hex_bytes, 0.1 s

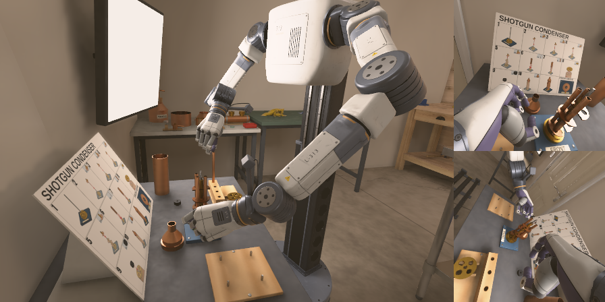R -50 276 808, -18 98 -2, -21 -6 -98, 11, tips 17 29 107, 17 65 108, 7 43 74, -10 40 66, -21 39 60. L -55 368 552, -30 64 70, 92 0 39, 11, tips 18 -28 107, 18 -66 108, 6 -43 74, -10 -40 66, -21 -39 59. Base. Camera 464, 1 31 95, 100 -3 0

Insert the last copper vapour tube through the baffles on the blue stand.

7D670382880D7B6856E38800800800800800800800800800800800800800800800800800800800800800E0B800800800800800800800800800800800800800800800800800800
